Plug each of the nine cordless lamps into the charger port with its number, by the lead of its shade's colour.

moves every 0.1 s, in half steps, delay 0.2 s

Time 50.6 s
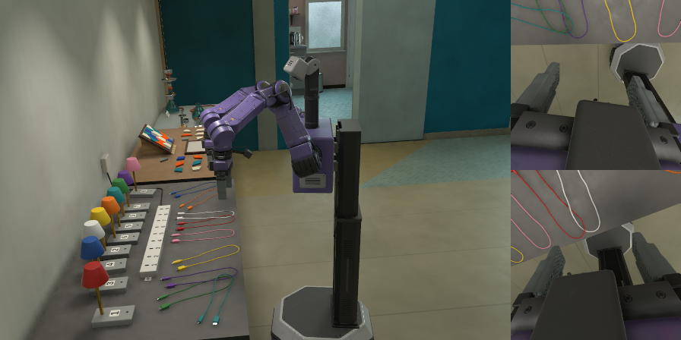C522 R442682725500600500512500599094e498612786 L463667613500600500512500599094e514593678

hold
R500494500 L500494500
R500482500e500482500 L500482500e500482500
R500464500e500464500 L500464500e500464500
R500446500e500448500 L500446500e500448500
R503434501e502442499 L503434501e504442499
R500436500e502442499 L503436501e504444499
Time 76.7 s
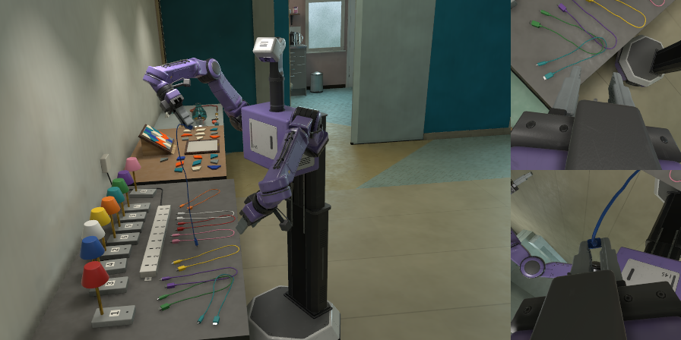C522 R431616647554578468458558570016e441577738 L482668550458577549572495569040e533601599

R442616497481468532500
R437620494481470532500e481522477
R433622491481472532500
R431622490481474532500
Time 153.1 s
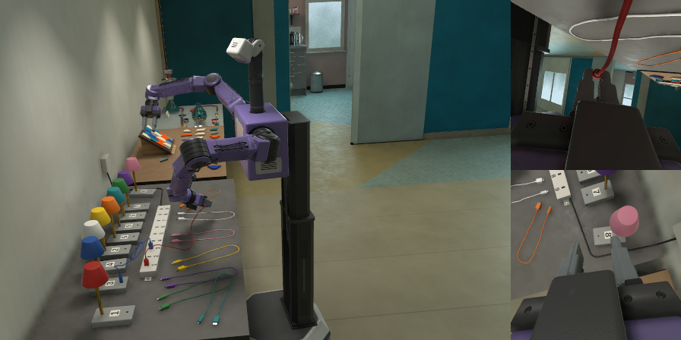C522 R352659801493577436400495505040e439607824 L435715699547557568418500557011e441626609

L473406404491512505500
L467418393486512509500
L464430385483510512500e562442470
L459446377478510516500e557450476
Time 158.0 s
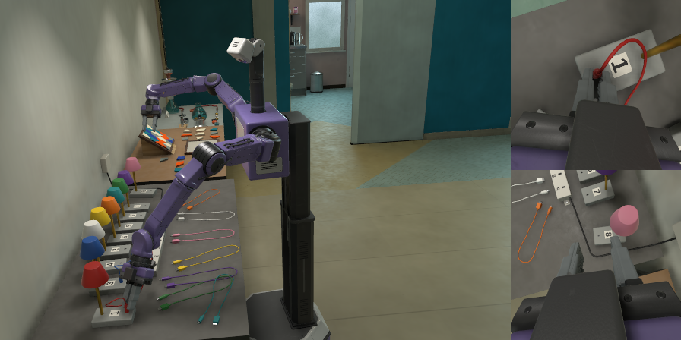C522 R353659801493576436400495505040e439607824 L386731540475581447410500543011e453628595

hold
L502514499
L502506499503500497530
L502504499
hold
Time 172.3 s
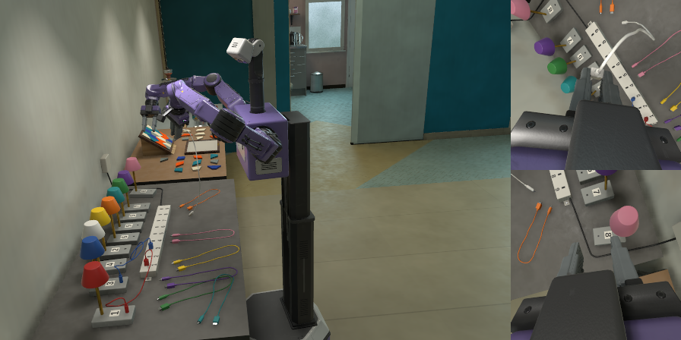C522 R352659801493577436400495505040e439607824 L409637680480588544568544442016e472604591

L464612434517474477500
L463614437517474477500
L462616439517472477500
L461616442517472475500
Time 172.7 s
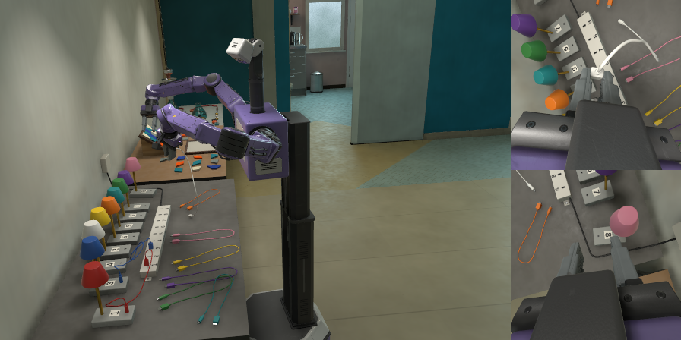C522 R352659801493577436400495505040e439607824 L403654668484585550581540458016e475616585

L458618447516472473500
L457618449516472473500
L455620454514470472500e470546504
L455620456514470472500
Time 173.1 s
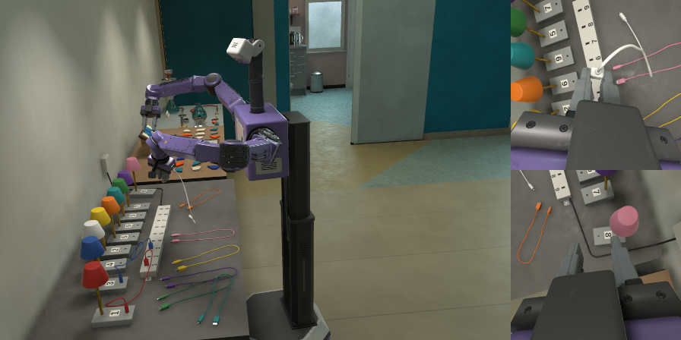C522 R352659801493577436400495505040e439607824 L398671660488582556591532472016e474622583

L455622461513470470500
L456624464511470471500
L458628470510472473500
L464630476507476477500
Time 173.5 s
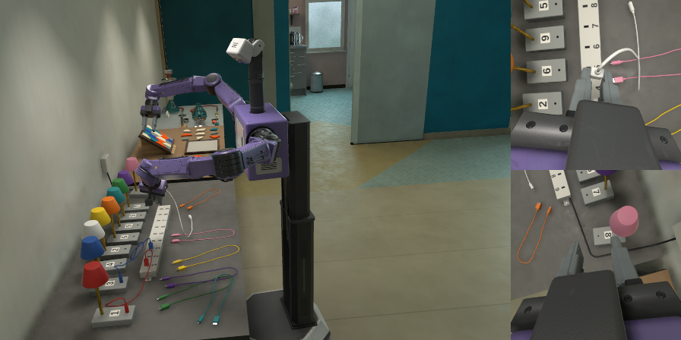C522 R352659801493577436400495505040e439607824 L390691653492579561598518490016e469629584

L471624485504480482500
L482614489502486487500
L490590495
L496562499
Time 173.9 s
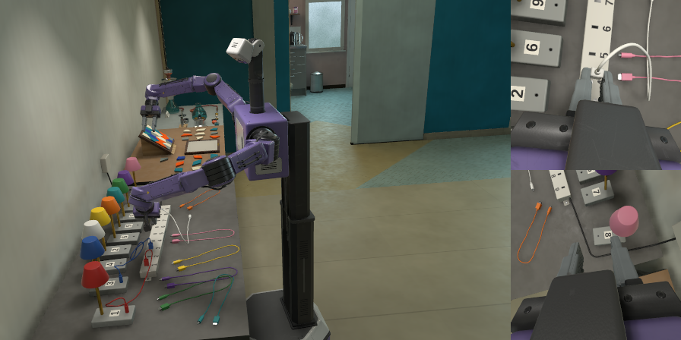C522 R352659801493577436400495505040e439607824 L384712648495577564600503505016e460637589

L498532501
hold
L500504500
hold
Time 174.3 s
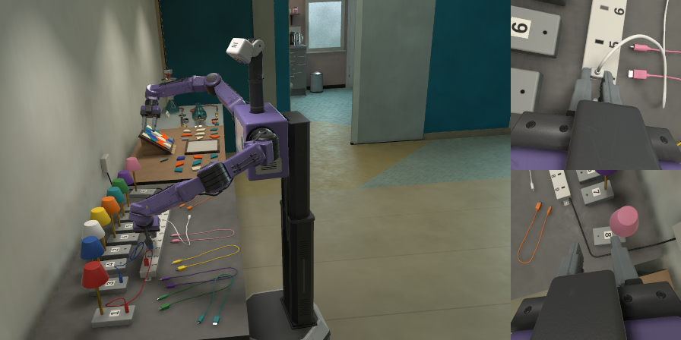C522 R352659801493577436400495505040e439607824 L382725648495577564600500508016e456643592

hold
hold
hold
hold
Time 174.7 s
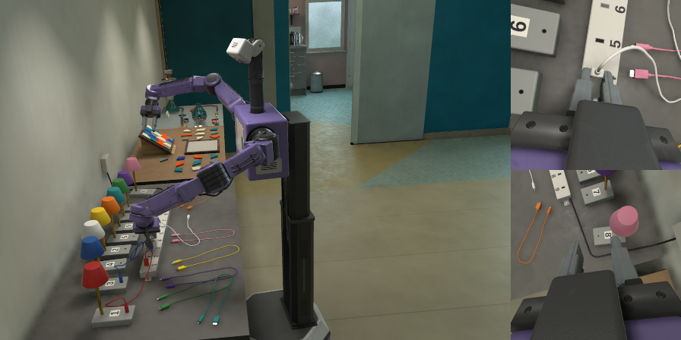C522 R352659801493577436400495505040e439607824 L382726648495577564600500508016e456643592

L502500499
L501502497
L501506497e504510499
L501510497
L502514499
L500516500
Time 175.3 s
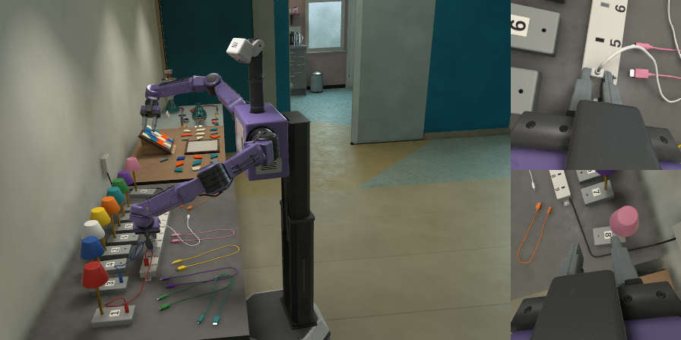C522 R352659801493577436400495505040e439607824 L382726647495577564600500508016e456643592

L500520500
L500524500
L500528500
L500532500
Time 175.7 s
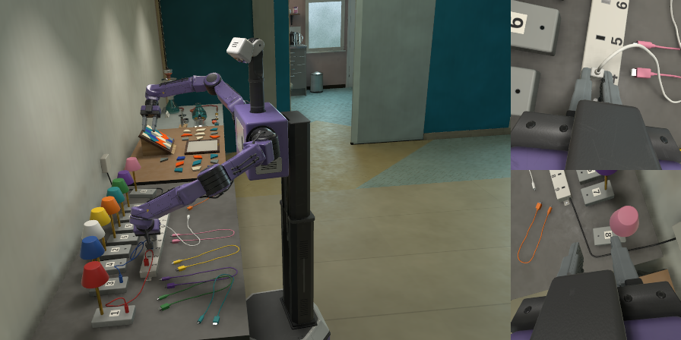C522 R353659801493577436400495505040e439606824 L383728647494576564600500508016e456645592

L500530500
L500530500
hold
hold
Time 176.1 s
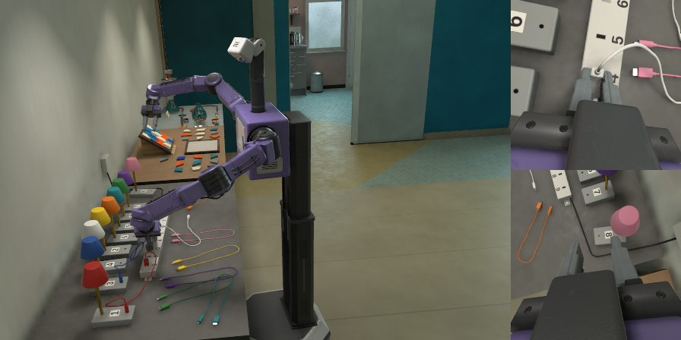C522 R353659801493576436400495505040e439606824 L383730647494576565600501509016e456647593

L500522500497500499500
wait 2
L500512500
L500506500497500499524
L500504500
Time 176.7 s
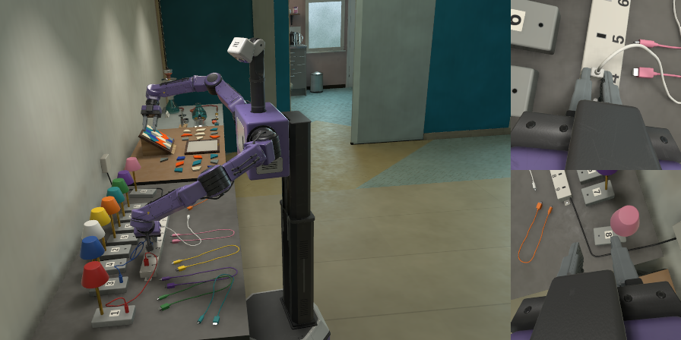C522 R353658801493576436400495505040e439606824 L383730647494576565600500509016e456647593

hold
hold
L501496497
L502480487
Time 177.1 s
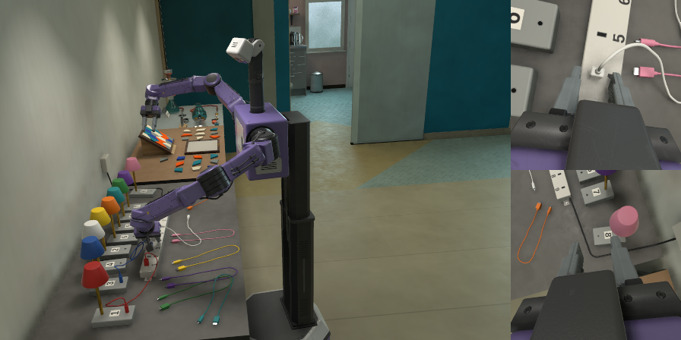C522 R352659801493577436400495505040e439606824 L382730647494577564600500509040e456646593

L502460470502500499500
L504428452502498495500
L509404440505496490500
L510386444508492480500
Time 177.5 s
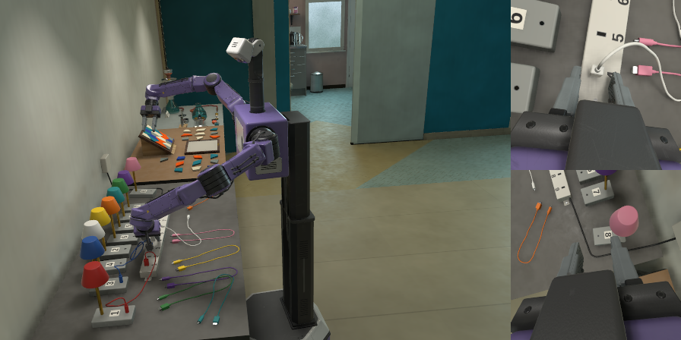C522 R352659801493577436400495505040e439606824 L383728646494577564600500509040e457645592

L510382461514488472500
L508394487515484465500e505468496
L507412508516480461500e496480501
L507432527517480458500
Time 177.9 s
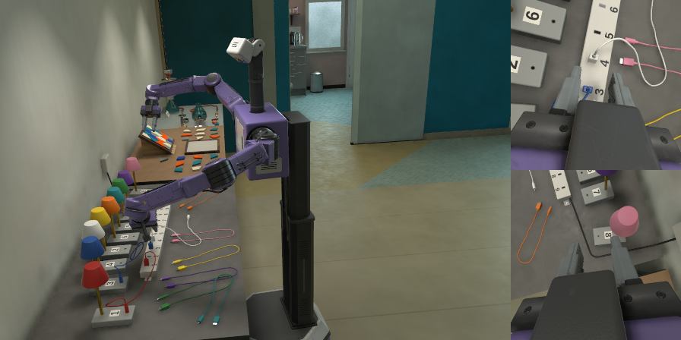C522 R353659801493577436400495505040e439606824 L384711637498575567599491513040e462637588

L506446540517480456500
L506458549517480456500
L505464551515480457500
L506470555515480457500
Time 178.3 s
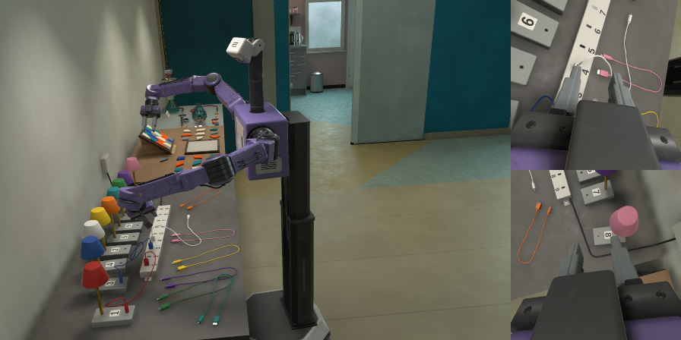C522 R352659801493577436400495505040e439606824 L385698639506568573592467522040e461634589

L507474557515480457500
L508478559515480457500
L508480559513480457500
L508482559513478457500
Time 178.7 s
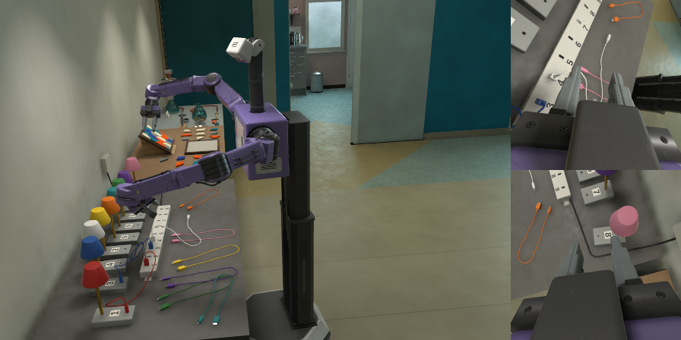C522 R352659801493577436400495505040e439606824 L386693648513559580578444528040e457633591

L510484558511478458500
L512488559511478458500
L515490561511478458500
L515494562511476458500
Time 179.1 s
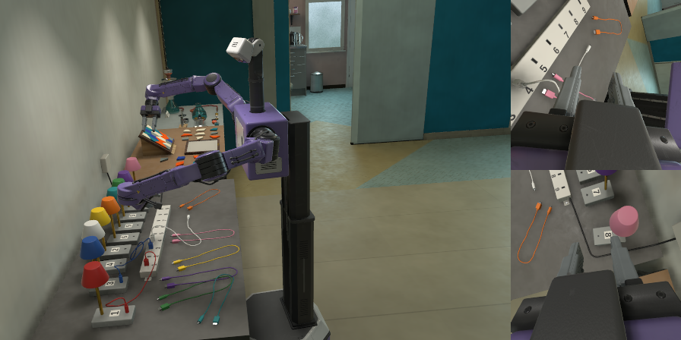C522 R352659801493577436400495505040e439606824 L388689659516548586555423532040e455633593

L518496564513476457500
L520500565512476460500
L522500562510478461500
L516500545507484472500
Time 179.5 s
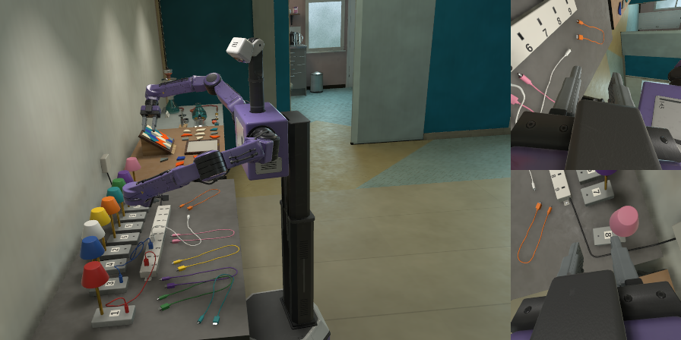C522 R352659801493577436400495505040e439606824 L390688670515539591531411533040e454633594

L509500525
hold
hold
hold
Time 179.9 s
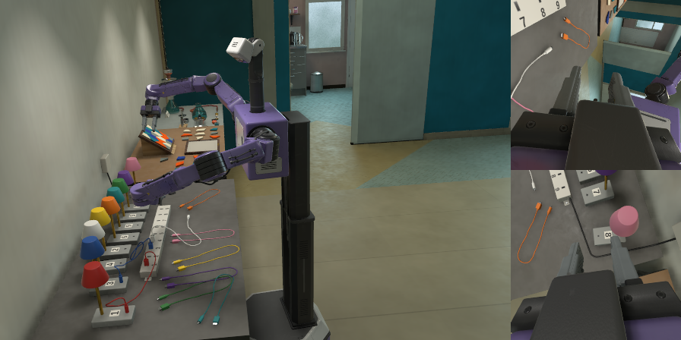C522 R352659801493577436400495505040e439606824 L392688677513533593514406531040e454633594

L510500524502492487500
L521502548505484473500
L532506567506478462500
L535508570507476459500
